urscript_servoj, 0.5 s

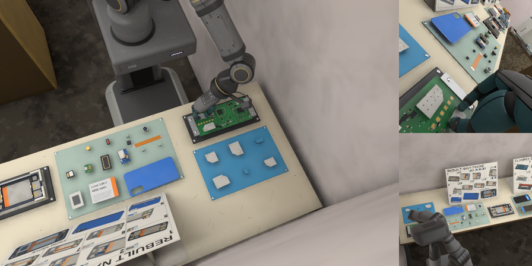R joints -35 34 -5 101 150 -68 -43, 430 108 36, -1 0 -100, 0 -100 0, 4, tips 13 28 103, 13 52 105, 5 37 56. Torso joints 522. Base. Camera 789 -76 879, -34 17 -93, 36 93 4
servoj([-0.6077, 0.5961, -0.0878, 1.7676, 2.6094, -1.1920, -0.7431])
rq_move(241)
set_thumb([0.013, 0.028, 0.103])
set_index([0.013, 0.052, 0.105])
set_middle([0.005, 0.037, 0.056])
set_torso([0.522])
set_base([0.000, 0.000, 0.0000])

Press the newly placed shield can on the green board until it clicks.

servoj([-0.6069, 0.5954, -0.0874, 1.7675, 2.6103, -1.1914, -0.7444])
rq_move(197)
set_thumb([0.013, 0.018, 0.104])
set_index([0.012, 0.061, 0.105])
set_middle([0.005, 0.036, 0.062])
set_base([0.000, 0.000, 0.0002])
